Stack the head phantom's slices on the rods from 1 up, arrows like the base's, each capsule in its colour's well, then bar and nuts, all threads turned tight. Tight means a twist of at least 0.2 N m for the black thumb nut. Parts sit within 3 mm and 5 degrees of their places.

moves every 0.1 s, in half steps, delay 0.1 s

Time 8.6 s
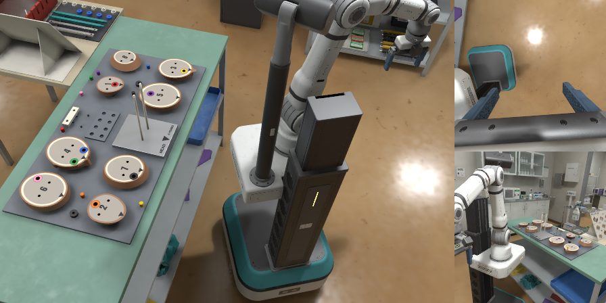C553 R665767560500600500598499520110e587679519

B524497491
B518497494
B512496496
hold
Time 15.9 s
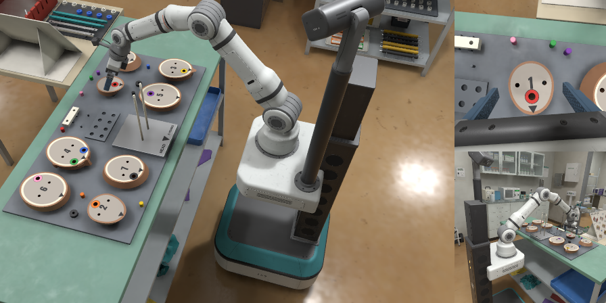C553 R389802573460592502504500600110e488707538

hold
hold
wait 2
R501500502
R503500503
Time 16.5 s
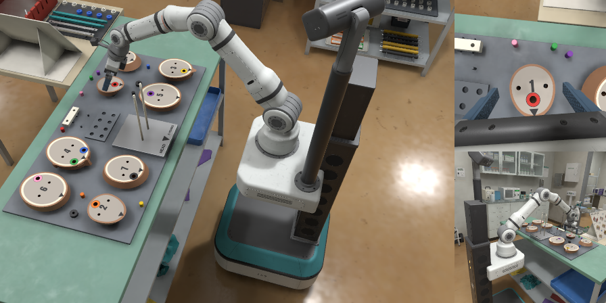C553 R388802573460592502504500600110e487707538

hold
R500498500
hold
hold
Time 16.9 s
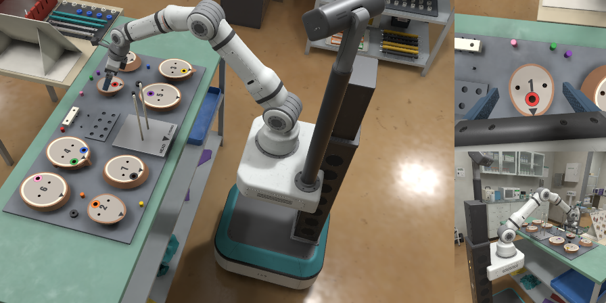C553 R389802573460592502504500600110e488707538

R500508500
R498518501501500502500
R496530501
R496534501
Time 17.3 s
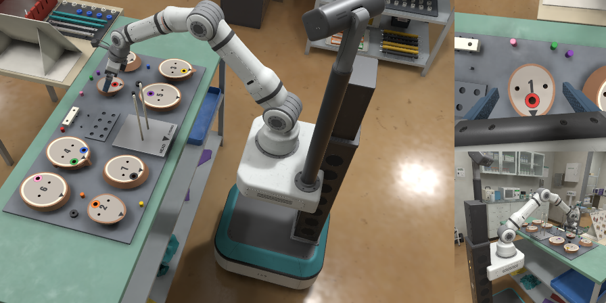C553 R388805573459591502504500600110e487708538

R498532501
R500526500
R500520500
R500516500
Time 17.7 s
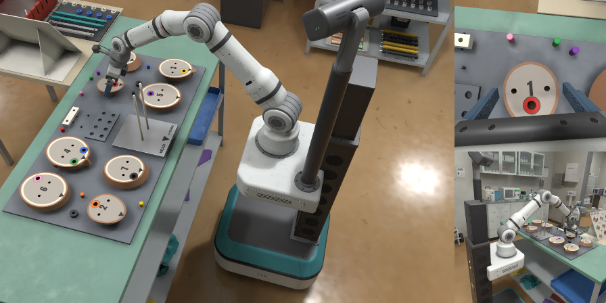C553 R388812573459591502504500600110e485711539

R500510500
hold
hold
R500498500500500500472
hold
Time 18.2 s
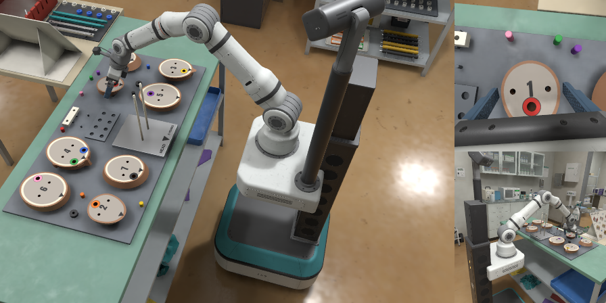C553 R388813573459591502504500600110e484712539

hold
hold
hold
hold
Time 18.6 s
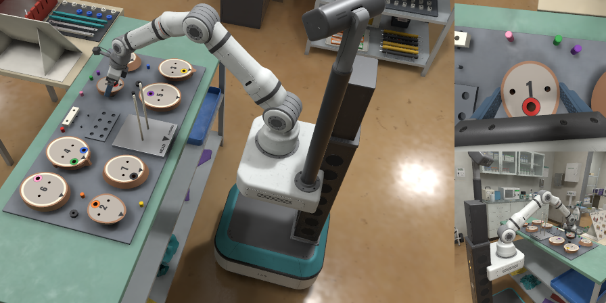C553 R388813573459591502504500600093e484712539

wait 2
R500488500
R502472499
R503448497
R508428488
R518422468501502502500
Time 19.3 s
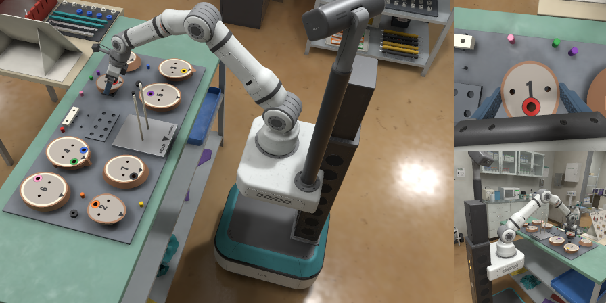C553 R388808573459591502504500600093e486709539

R530426448501504502500
R534428436500504500500
R535428434499504498500
R535426434499506498500
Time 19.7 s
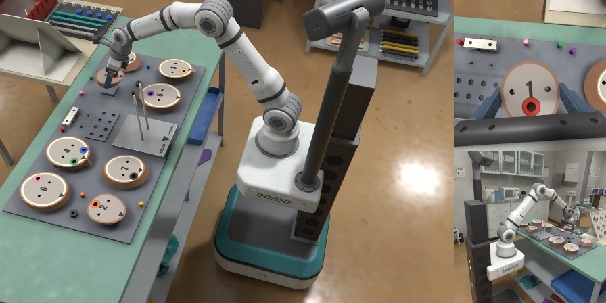C553 R393792563458591503506499600093e495698531

R535424434500506500500
R533424434500504500500
R532424437498504501500
R532424437498506501500
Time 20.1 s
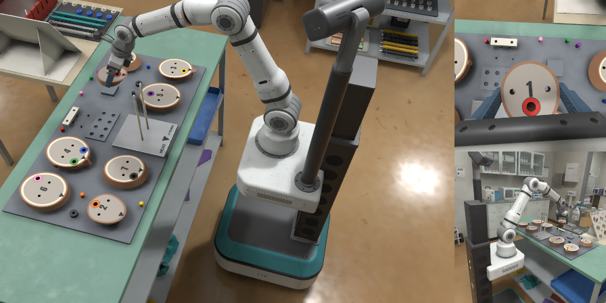C553 R400776549459591505510499599093e507689522

R534424436500506500500
R535426434500506500500
R537430433500508500500
R543436431499510498500
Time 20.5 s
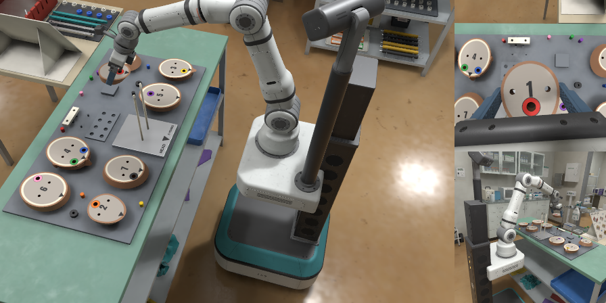C553 R408760535459591506515500599093e520683515

R547448431499510498500
R549472437500510500500
R546494447500508500500
R532510465
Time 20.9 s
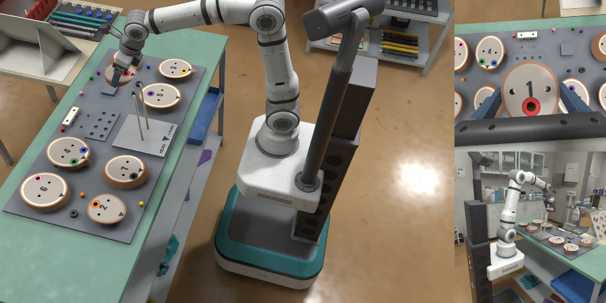C553 R417750521460591510523500597093e532679510

R515516484500502500500
R505512496
hold
hold
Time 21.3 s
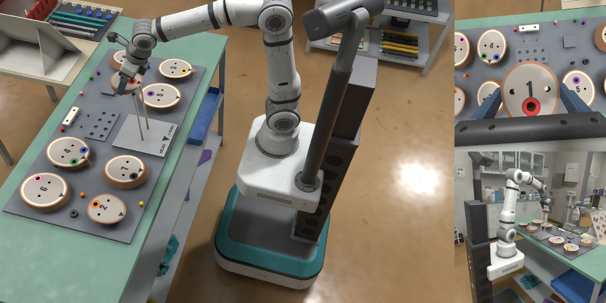C553 R422753516460591511525500597093e535678509

hold
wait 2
R509498497
R523498494
R537498491
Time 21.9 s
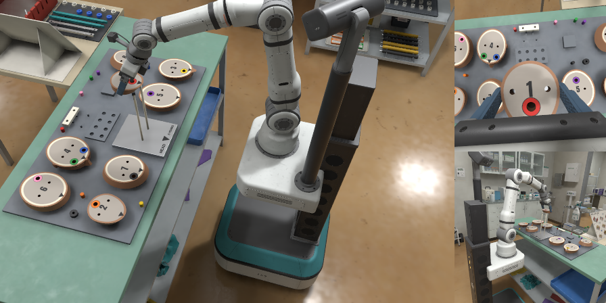C553 R422753516460591511525500597093e536678509

R545498488497502499500
R534502489
R519506495
hold
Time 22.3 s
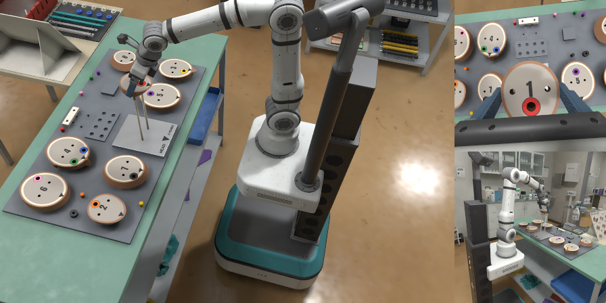C553 R430753513460591510526501597093e543677509

hold
hold
hold
R500500500
R500504500
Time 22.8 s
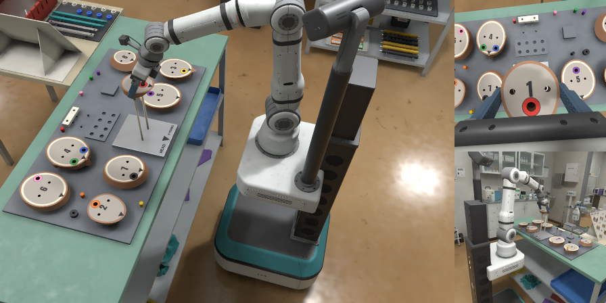C553 R431754513461591510526501597093e544677509

R502508499
R502510499
R500510500
R500510500
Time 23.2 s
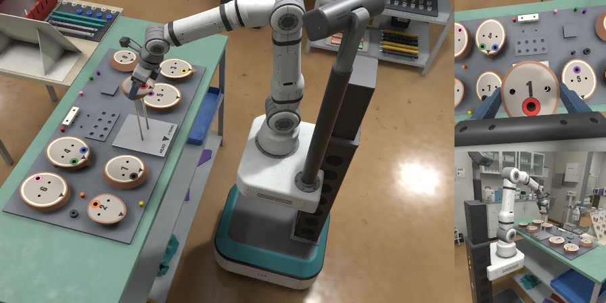C553 R431756513461591510526500597093e543677509

R500510500
R502510499
R502510499
R500510500
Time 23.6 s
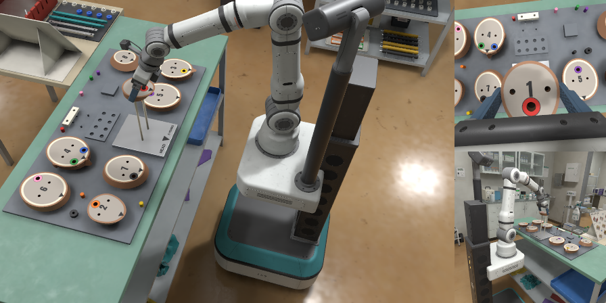C553 R431758513461591510526500597093e543677509

R500510500
R500510500
R500506500
hold
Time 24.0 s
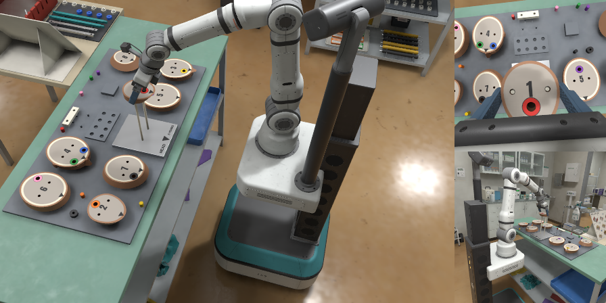C553 R431760513461591510526500597093e542677509

hold
hold
R502510499
R502524499
R500548500
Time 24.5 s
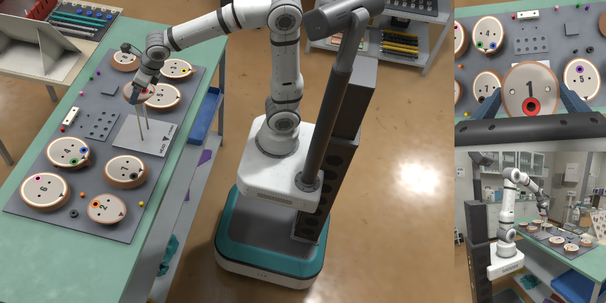C553 R431761513461591510526500597093e541677508

R500566500
R500582500
R502586499
R502588499
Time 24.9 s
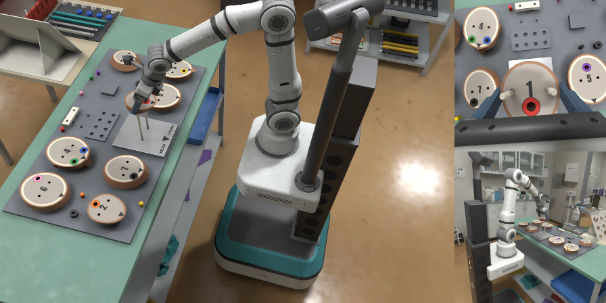C553 R431775513461591510526500597093e536678508

R502588499
R500588500
R500586500
R503578501
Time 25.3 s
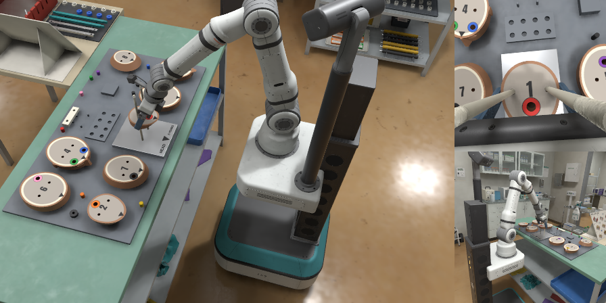C553 R430795513461591510526500597093e524681508

R503566501
R502548499
R501530497
R502518499500498500500
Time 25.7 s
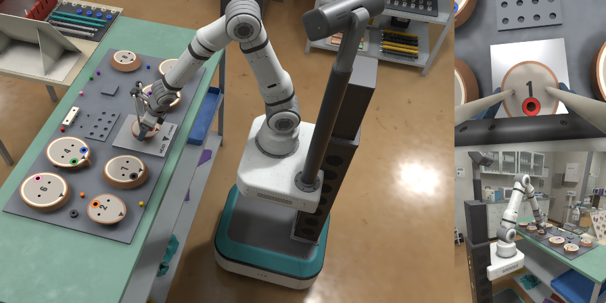C553 R430809513461591510526500597093e514685508

R503512501
R500508500
hold
hold
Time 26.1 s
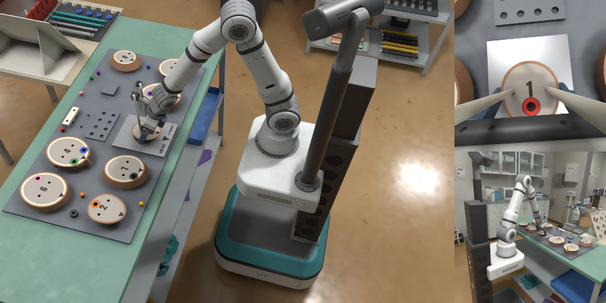C553 R431813513461591510525500597093e511686508

hold
R502500499500500500511
hold
hold
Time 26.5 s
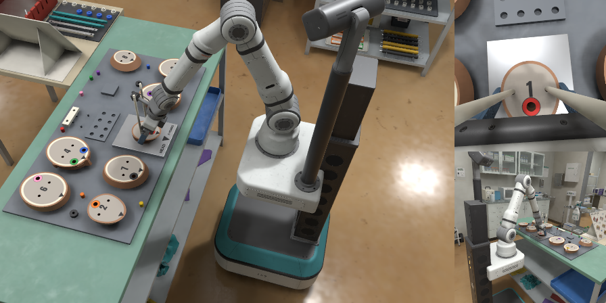C553 R431813513461591510525500597093e511686508

hold
hold
hold
R500498500
R504488500
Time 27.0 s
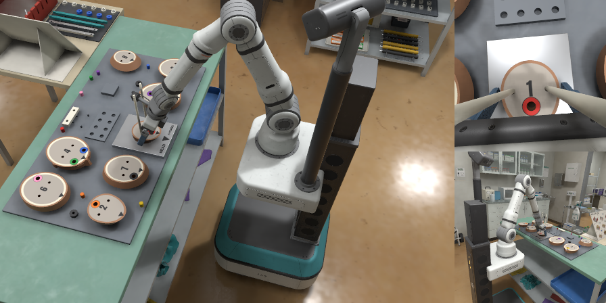C553 R431813513461591510525500597104e511686508

R510474498
R521462494
R531454493
R543446495500498500500
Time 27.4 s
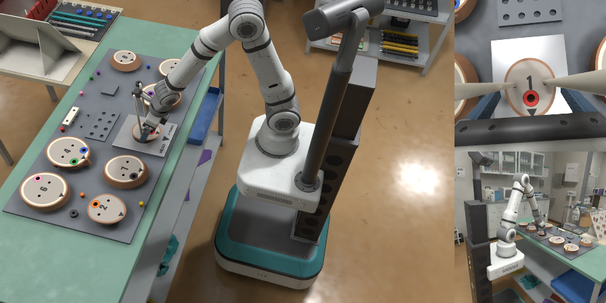C553 R434807512461591510525500597104e516684508

R551438500501496502460
R544422516501490502460
R530410529501484502460
R516404539500482504460
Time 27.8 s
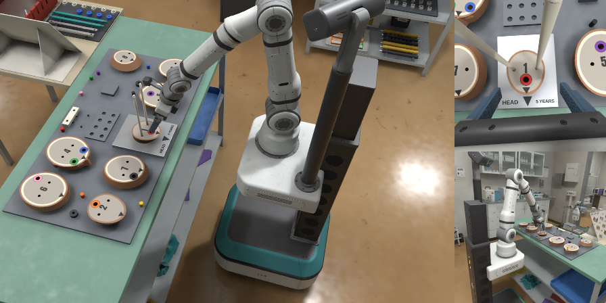C553 R443792514459591508520500598096e535678508

R509402541500480504460
R501400542501476504460
R489404545501474504460
R474410546502474506461
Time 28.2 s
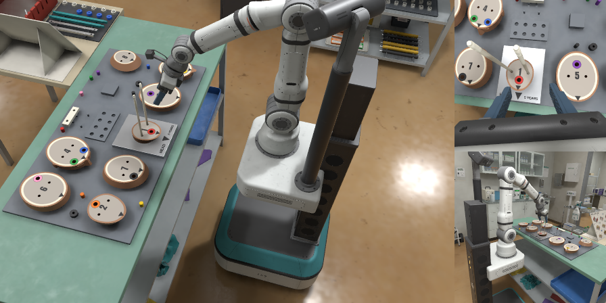C553 R445770523455589501504501600060e552677509

R461418544500472506500
R445430542500470506500
R427444540500468506500
R414466534498468507500
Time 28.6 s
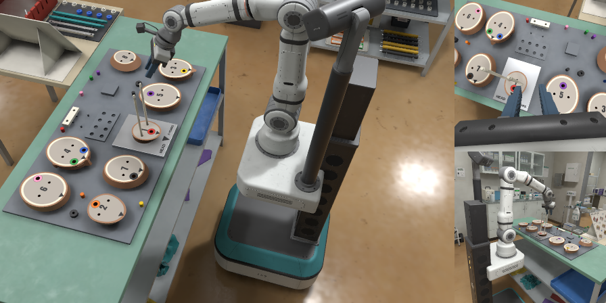C553 R436753532452587491482500598026e551677510

R405484527498468507500
R397502517498470507500
R395518509498472505500
R398532502498474505500
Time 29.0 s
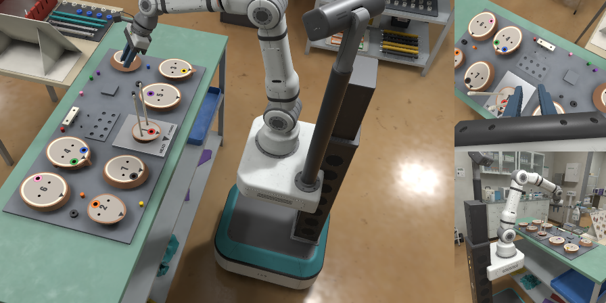C553 R415751537452585479460500592026e531680517

R402542494498476507500
R406550488498478505500
R409556485498480505500
R414562481498480505500
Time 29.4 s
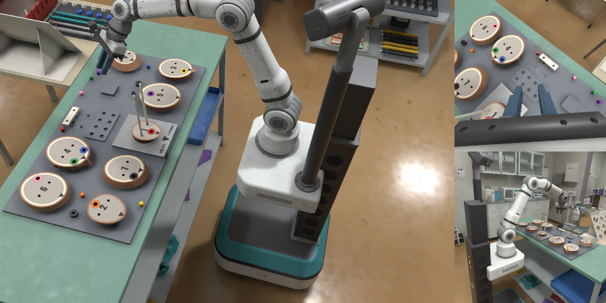C553 R394760536454583469444500583026e509688524

R419566477498482505500
R422570474497484503500
R424572473497484503500
R429574469497484503500
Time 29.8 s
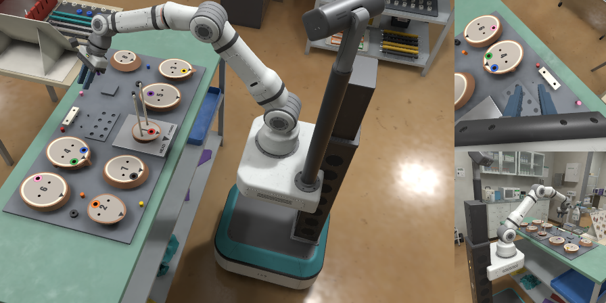C553 R376775531457581461433500574026e490702528

R432576467497484503500
R436580464497486503500
R438580465498486505500
R444576465499488503500
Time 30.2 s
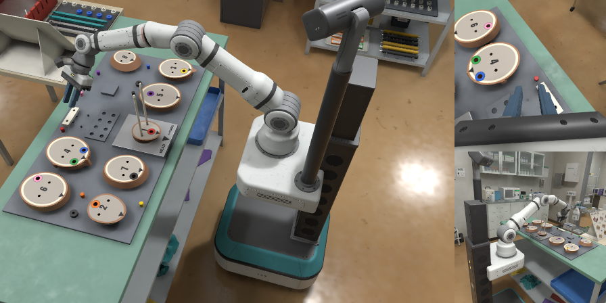C553 R362792524460580455425500566026e474719529

R451568467499490503500
R465552475499494503500
R480532486499496503500
R493512492
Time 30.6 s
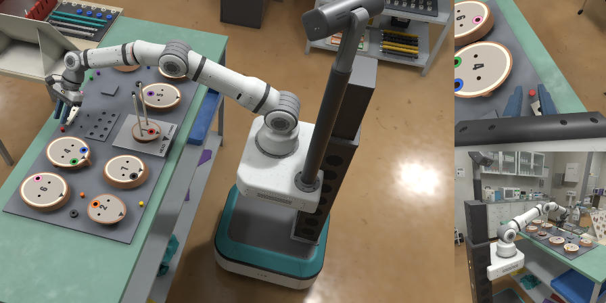C553 R353805518462579451421500561026e464737527

hold
hold
hold
R501510502
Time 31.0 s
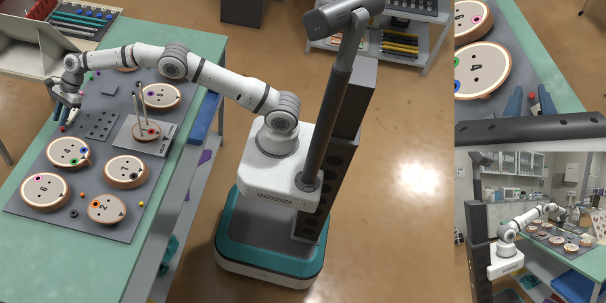C553 R352806518462579451420499560026e463739527

R501522502
R499534503500498500500
R499536503
R501530502
